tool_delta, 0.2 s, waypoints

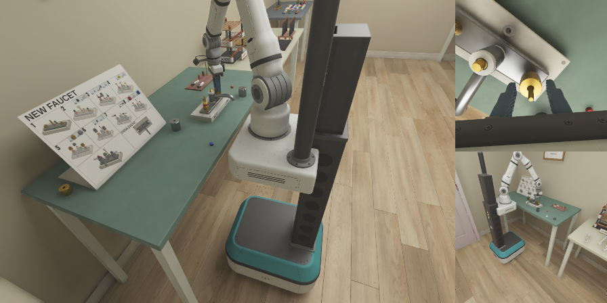R -94 507 1122, 0 100 1, -32 -1 95, 45. Base. Camera 1457, -5 64 76, 100 8 0

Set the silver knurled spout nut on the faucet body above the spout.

R496501468500500499500 B500500500
